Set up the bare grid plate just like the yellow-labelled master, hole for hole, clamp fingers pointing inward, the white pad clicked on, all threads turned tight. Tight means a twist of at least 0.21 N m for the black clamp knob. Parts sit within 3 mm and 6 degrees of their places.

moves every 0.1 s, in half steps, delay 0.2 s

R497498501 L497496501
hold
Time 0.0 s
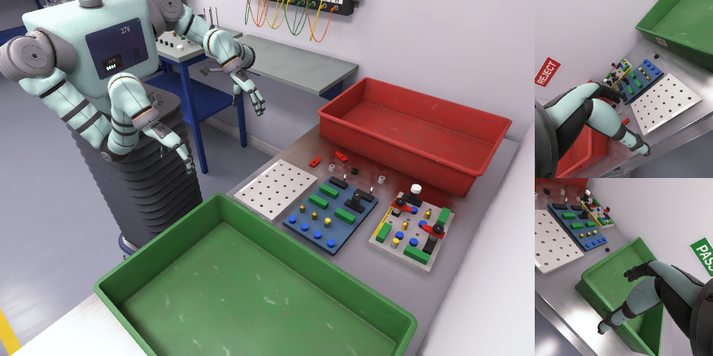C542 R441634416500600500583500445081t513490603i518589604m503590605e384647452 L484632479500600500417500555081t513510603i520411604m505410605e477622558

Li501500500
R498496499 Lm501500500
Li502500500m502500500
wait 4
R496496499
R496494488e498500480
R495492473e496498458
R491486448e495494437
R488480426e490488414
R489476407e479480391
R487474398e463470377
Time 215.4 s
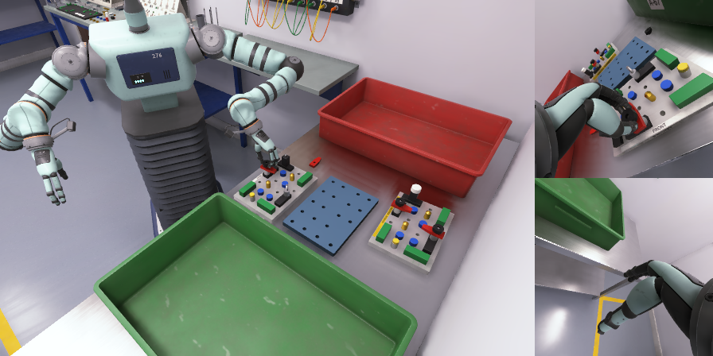C542 R362651411500600500533500406081t513490603i518589604m503590605e297643465 L498679468500600500419500558021t513477604i520444605m506443605e522628541

L499498502500608500500t500485496m500507498
L499498504499608502500i499508498
L499498502499604502500
L502496501499596502500
L502496501499594502500
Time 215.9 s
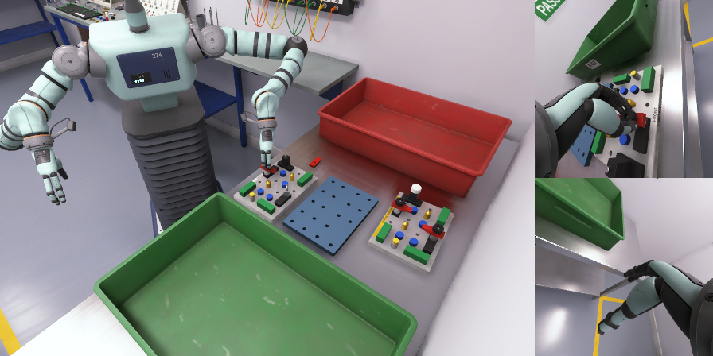C542 R362650411500600500533500406081t513490603i518589604m503590605e297643465 L498679468501600501501499600019t513476604i520445605m505443605e526616556

L502496501499600502500
L500496500499606504500
L497496501499606504500
L496496501499602502500
L496496499500588500500
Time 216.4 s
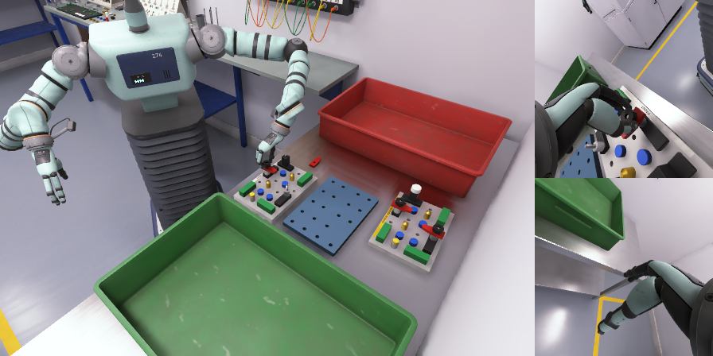C542 R362650411500600500533500406081t513490603i518589604m503590605e297643465 L498679468501600500582499558019t513476604i520445605m505443605e526616551

L496496499502568501500t499490497i499506498m500505498
L497496501502544501500t500497500i500502500m500501500
L497496501500524500500t500501500i500499500m500499500
L497496501500500500500t500501500i500498500m500498500
L497498503500476500500t499501500i500498500m500498500
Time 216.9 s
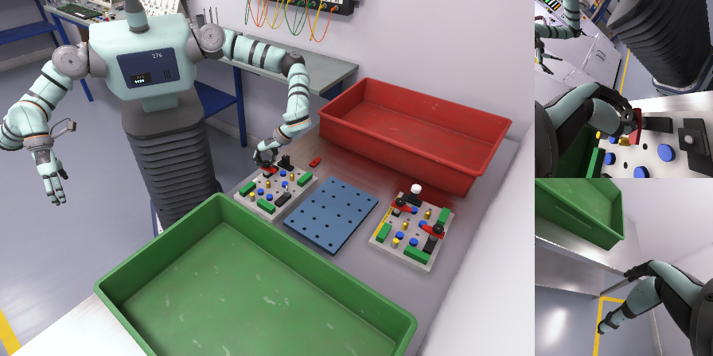C542 R362651411500600500533500406081t513490603i518589604m503590605e297643465 L498679468500600499600500498021t514477605i521445605m505443605e522623537

L497498503500448500500t499502500i500497500m500497500e511486536
L499496502500424500500t499505500i500494500m500495500
L499496502500406500500t500505499m500497500
L499498502500396500500t500504499m500498500
L501498503500398500500t500502500
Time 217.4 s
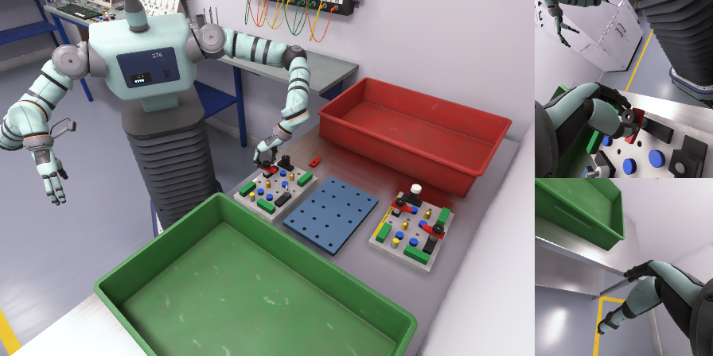C542 R362650411500600500533500406081t513490603i518589604m503590605e297643465 L498679468501600500591499541030t513482605i521439605m505438605e524620544

L499496502497406501500
L497496503497410501500
L495496502497412501500t500499500e500508513
L497498501498410499500
L500498500498400499500
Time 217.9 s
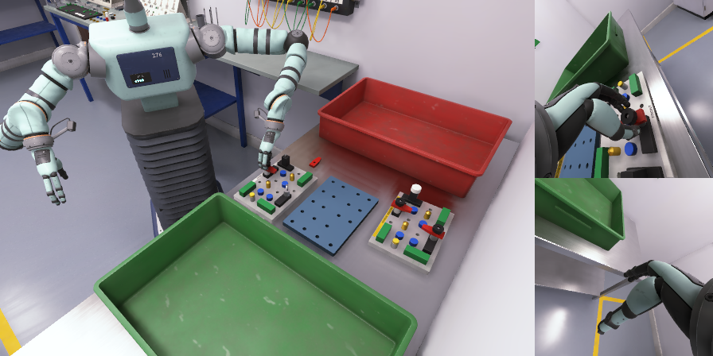C542 R362651411500600500533500406081t513490603i518589604m503590605e297643465 L498679468500600501524499597035t513485605i520437605m505438605e526610556

L500494500498392499500
L500494500499392497500
L500494500499398497500t500496500i500504500m500504500
L500496500499414496500t500495500i499505500m500505500
L498496499501436496500i499505500m500505500
